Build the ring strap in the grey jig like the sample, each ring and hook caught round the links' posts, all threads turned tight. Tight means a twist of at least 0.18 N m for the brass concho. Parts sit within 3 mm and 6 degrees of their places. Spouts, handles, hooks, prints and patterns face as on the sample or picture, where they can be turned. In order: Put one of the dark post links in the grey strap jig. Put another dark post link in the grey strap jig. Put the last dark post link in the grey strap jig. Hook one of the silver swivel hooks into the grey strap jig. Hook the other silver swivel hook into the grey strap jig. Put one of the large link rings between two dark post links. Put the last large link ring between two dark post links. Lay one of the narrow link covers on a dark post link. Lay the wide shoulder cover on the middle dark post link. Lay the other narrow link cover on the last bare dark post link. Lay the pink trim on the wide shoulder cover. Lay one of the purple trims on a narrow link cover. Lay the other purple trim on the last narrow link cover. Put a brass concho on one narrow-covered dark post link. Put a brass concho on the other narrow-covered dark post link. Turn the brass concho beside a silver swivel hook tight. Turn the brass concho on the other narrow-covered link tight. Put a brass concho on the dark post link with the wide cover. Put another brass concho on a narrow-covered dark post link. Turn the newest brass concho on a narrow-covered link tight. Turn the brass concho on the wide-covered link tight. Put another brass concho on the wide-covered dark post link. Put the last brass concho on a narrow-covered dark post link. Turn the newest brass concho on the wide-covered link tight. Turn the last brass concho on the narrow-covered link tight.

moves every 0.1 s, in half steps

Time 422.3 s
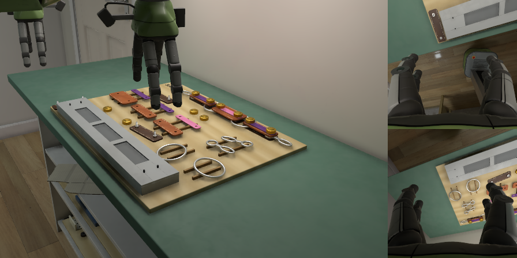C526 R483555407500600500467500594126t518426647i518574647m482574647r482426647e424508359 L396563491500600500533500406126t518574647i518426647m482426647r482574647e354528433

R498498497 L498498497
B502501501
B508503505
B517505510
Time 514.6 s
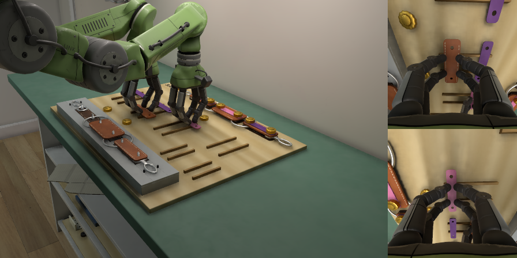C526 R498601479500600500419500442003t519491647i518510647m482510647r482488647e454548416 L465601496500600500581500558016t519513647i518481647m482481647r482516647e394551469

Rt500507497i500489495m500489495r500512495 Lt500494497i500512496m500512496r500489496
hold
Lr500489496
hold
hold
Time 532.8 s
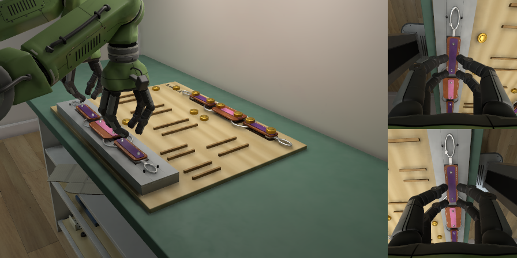C526 R466584428500600500418500443015t519485646i518516646m482516646r482484646e421544369 L430584479500600501580499560013t519515647i518485646m482485647r482515647e358541456

R500458500e500456500 L500458500e500454500
R500476500e499468498 L500474500e500466500
R500490500
hold
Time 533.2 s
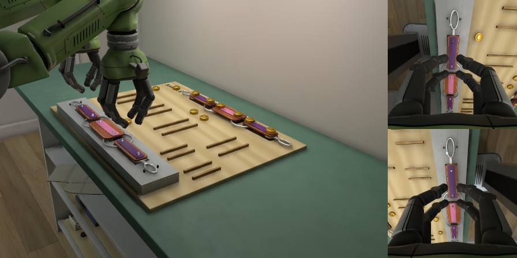C526 R466580428500600500418500443015t519485646i518516646m482516646r482484646e421537369 L430580479500600501580500560013t519515647i518485646m482485647r482515647e358534456

hold
hold
hold
R502500506t500498500i500502500m500502500r500498500 L499500503500496500500t500503500i500498500m500497500r500502500
R508502519501502502500 L502502506499492498500
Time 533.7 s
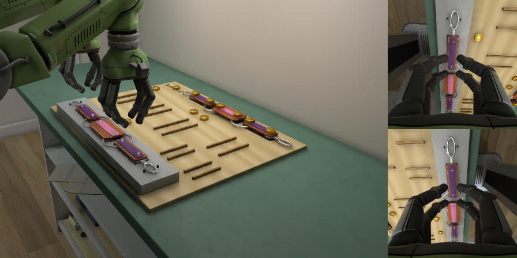C526 R466580429500600500418500443017t519484646i518517646m482517646r482483646e421537370 L430580479500600501579499561016t519516647i518484646m482484647r482516647e358534456

R521506544502504503500 L506506513497482499500i500498500r500502500
R533508569504506502500 L514510520496472498500
R542510590504508502500 L516512528496464498500
R546512599504510502500 L519514531498462497500
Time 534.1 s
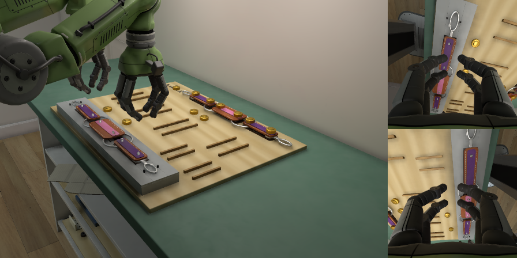C526 R473582444498600502415499447019t519483646i518518646m482518646r482482646e430540381 L433582484502600498565500576019t519517647i518483646m482482647r482517647e362536456

R547512604506510501500 L519514531498460497500
R547512604506510501500 L516512530497458495500
R546512602506510501500 L515512529497458495500
R546512602507510503500 L515512529499460496500
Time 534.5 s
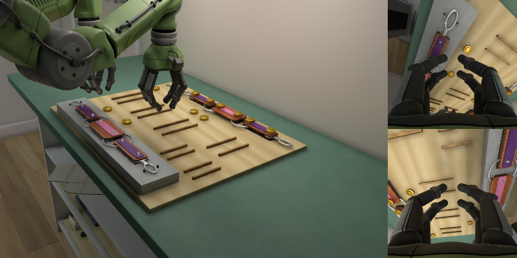C526 R483585466496600504412499453019t519483646i518518646m482518646r482482646e442540399 L437585490505600497539501592019t519517647i518483646m482482647r482517647e366540458

R546512602508510502500 L516512528499460496500
R546512602507510500500 L518512529499460496500
R547516601507510500500 L518516529499460496500
R546518599507510500500 L516520528501460494500
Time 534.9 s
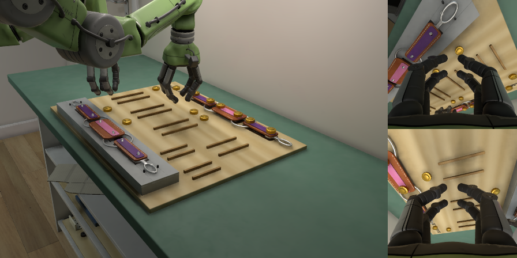C526 R493588488495600508409499459019t519483646i518518646m482518646r482482646e453536416 L440589497509600498512501599019t519518647i518483646m482482647r482517647e370543459

R543526594507508500500 L515528526501462494500
R538530583507508500500 L513530523501466494500
R524526556 L509524513499476496500
R513514530504504499500 L505514507501488497500
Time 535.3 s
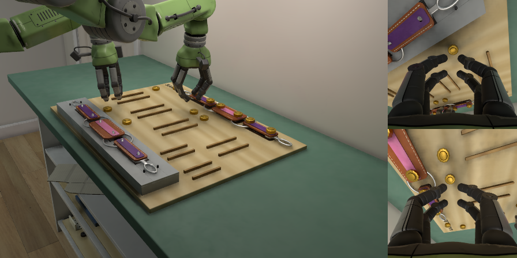C526 R499594503495599510407499463019t519483646i518518646m482518646r482482646e461528430 L443594501512599500490501600019t519518647i518483646m482482647r482518647e371546460

R504506509 L500506500
hold
L498498497500500500500
hold
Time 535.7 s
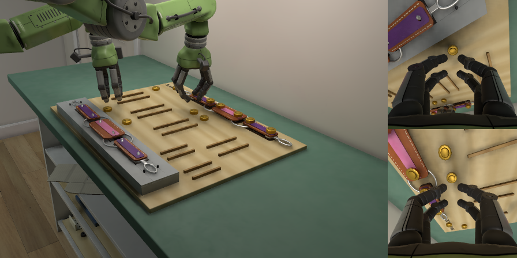C526 R500594504495599511407500464019t519483646i518518646m482518646r482482646e462527431 L443595501512599501490500599019t519518647i518483646m482482647r482518647e371546460

hold
hold
hold
hold
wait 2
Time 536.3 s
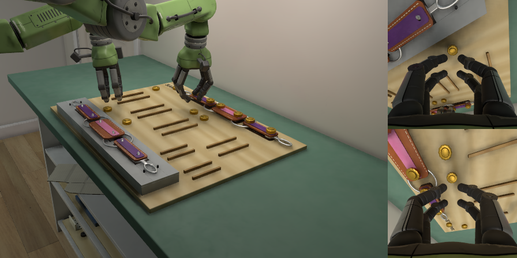C526 R500594504495599511407500464019t519483646i518518646m482518646r482482646e462527431 L443595501512599501490501599019t519518647i518483646m482482647r482518647e371546460

R498498497 L499498496
hold
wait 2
R501502494 L496500498
R502504492 L496504498
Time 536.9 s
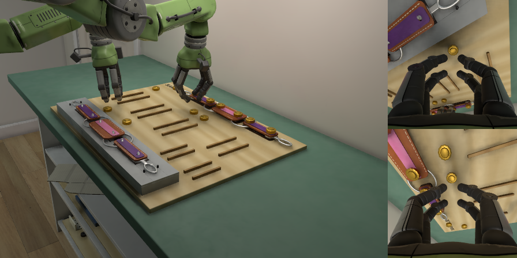C526 R500595504495599511407500464019t519483646i518518646m482518646r482482646e462527431 L443595501512599501490501599019t519518647i518483646m482482647r482518647e371546460

R502512492 L496512498
R500520493 L496520498502498499500
R500526493 L496522498
R499524496 L499522498
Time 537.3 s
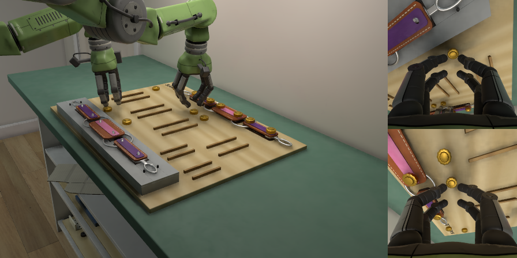C526 R500599502495599511407499464019t519483646i518518646m482518646r482482646e462528430 L442598501512599501489500599019t519518647i518483646m482482647r482518647e370547459

R499514498 L499516498
R499506498 L499508498
R500502500 L499502498
hold
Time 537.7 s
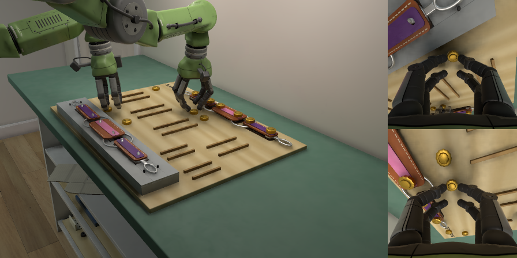C526 R500601502495599511407499464019t519483646i518518646m482518646r482482646e462528431 L442601501512599501489500599019t519518647i518483646m482482647r482518647e369548459

hold
hold
Rt500505500i500496500m500496500r500504500 Lt500495500i500505500m500505500r500494500
hold
Rt500505500m500496500r500504500 Lt500495500i500505500m500505500r500494500
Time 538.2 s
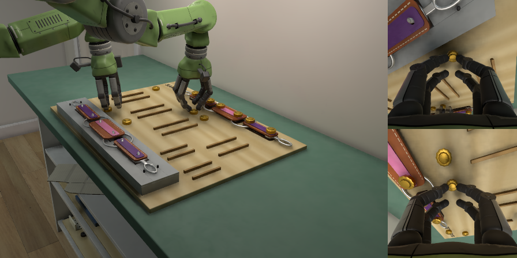C526 R500601503495599511407500464013t519486647i518515646m482515646r482485646e462528431 L442601501512599501489500599012t519514647i518486647m482485647r482514647e370548459

Rt500505500i500496500m500495500r500504500 Lt500495500i500505500m500505500r500494500
Rt500505500i500496500r500504500 Lt500495500i500500499m500505500r500494500
Rt500505500i500501500m500495500r500504500 Lt500500499i500500499m500505500r500494500
Rt500500499m500495500r500504500 Li500500499m500506499r500495499
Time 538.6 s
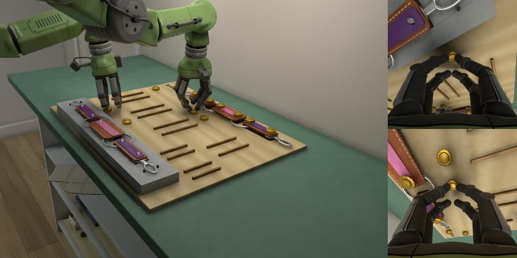C526 R501601503495599512407500464009t519490647i518515647m482510647r482490646e462528431 L442601501512599501489500599009t519511647i518486647m482491647r482507647e370548459

Rt500500499m500495500r500504500 Lt500496499i500504499m500503499
Rm500495500r500504500 Lt500491498i500510497m500508496r500492496
Rr500505500 Lr500491496
Rt500504499i500495499m500495498r500505498 Lt500491496i500512495m500509495r500490495
Rt500507497i500489496m500490495r500510495 Lt500491496i500514495m500510496r500489495
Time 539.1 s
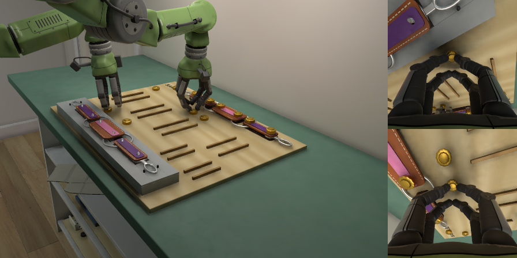C526 R500601502495599511407500464009t519490646i518515646m482506647r482493647e462528431 L442601501512599501489500599009t519510647i518485647m482493646r482505646e370548459

Rt500508497i500489496m500490494 Lt500490495i500515494m500511495r500488494
Rt500508496i500487495m500489494r500510494 Lt500489495i500517493m500512494r500487493
Rt500509496i500486495m500488494r500511494 Lt500488494i500518492m500513493r500486492
Rt500510496i500485494m500487494r500513494 Lt500487494i500519492m500514493r500485492
Rt500511495i500483493m500486493r500514493
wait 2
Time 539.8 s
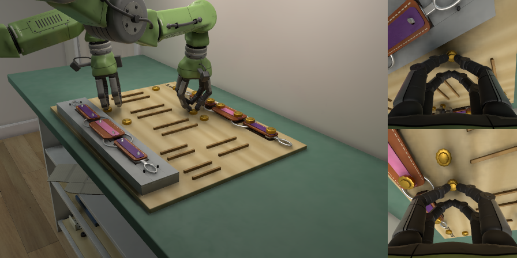C526 R500601502495599511407500464009t518490646i518515647m482505646r482494645e462528431 L442601501512599501489500599009t519510647i518485647m482494645r482504646e370548459

R501494497 L499494498
R501484497 L499486498
R499464498 L499464498
R499446498 L499446498
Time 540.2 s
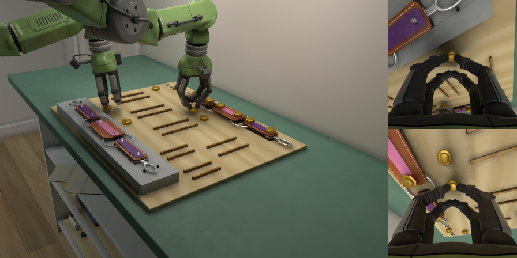C526 R501598502495599511407500464009t518490646i518515647m482505646r482494645e462528430 L442598501512599501489500599009t519510647i518485647m482494645r482504646e370547459

R498438497 L499440498
R495444493500494500500 L499444496500496500500
R487462477500478500500 L496462491500480500500
R477480460500460500500 L493482483499462503500
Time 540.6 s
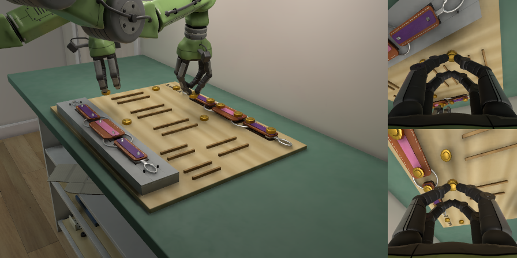C526 R500588502495599512408500461009t518490646i518515647m482505646r482494645e461528429 L442587501513599502486500599009t519510647i518485647m482494645r482504646e371545460

R464494433500436500500 L487494475498438501500
R454498415500418500500 L485496467500422500500
R447500405500408500500 L482498464500412500500
R447500405497404499500 L484498463500410500500
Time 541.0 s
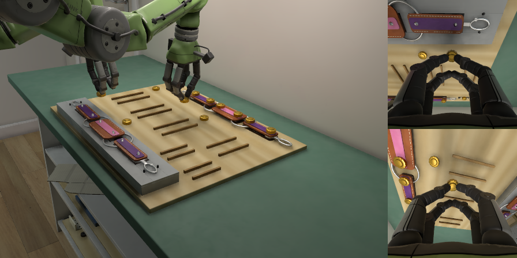C526 R491586485490599508443501418009t518490646i518515647m482505646r482494645e454535417 L439586495510599508437500578009t519510647i518485647m482494645r482504646e366546458

R447502405497402499500 L483500465500408500500
R445502406498402501500 L483500465500408500500
R445502406498402501500 L483500465500408500500
R445502406498404501500 L483500465500408500500
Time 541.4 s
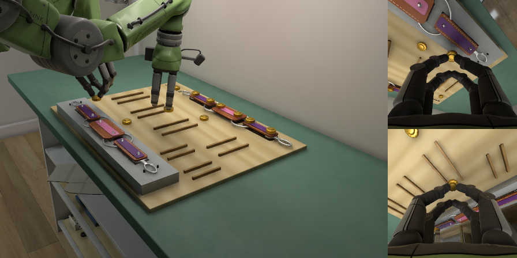C526 R481586468488599501500501400009t518490646i518515647m482505646r482494645e444536403 L436586489504599512405500531009t519510647i518485647m482494645r482504646e364547458

R444500405497404499500 L483500465498408501500
R443500403497402499500 L483498465499408498500e499496503
R444502405497402499500 L483498465499408498500
R445502406498404501500 L485500467500410500500
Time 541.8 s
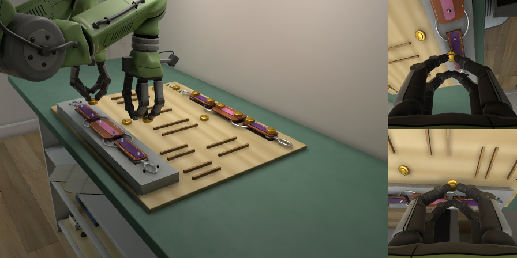C526 R469586446492599493570500428009t518490646i518515647m482505646r482494645e433533386 L432586481495599512409501458009t519510647i518485647m482494645r482504646e363547459

R449502411498410501500 L484502470498414501500
R456500421498422501500 L486500473500426500500
R468502447497446499500 L489500481500448500500
R481502469497468499500 L495498489500472500500
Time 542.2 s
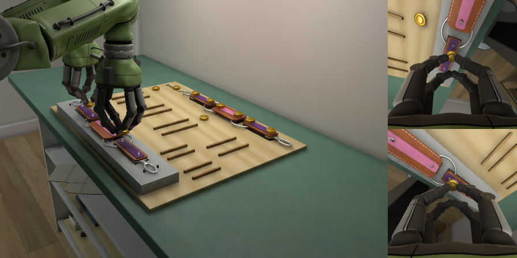C526 R461586431497599489596500472009t518490646i518515647m482505646r482494645e424529371 L430586476490599508440500420009t519510647i518485647m482494645r482504646e363546459

R492500488 L498498497499488498500
hold
hold
hold
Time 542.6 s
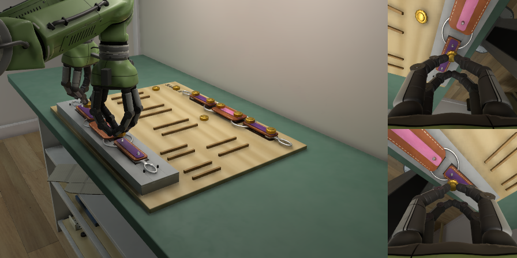C526 R459587429498599488598500481009t518490646i518515647m482505646r482494645e423528369 L429586475490599507447500415009t519510647i518485647m482494645r482504646e363546459

L499500498
Le500488500
hold
hold
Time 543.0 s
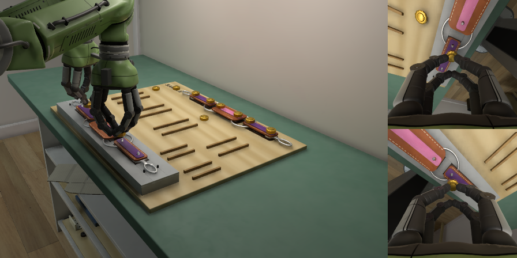C526 R459587429498599488598500480009t518490646i518515647m482505646r482494645e423528369 L429586475490599507447500415009t519510647i518485647m482494645r482504646e363545459

hold
hold
hold
R500500500
L498500501
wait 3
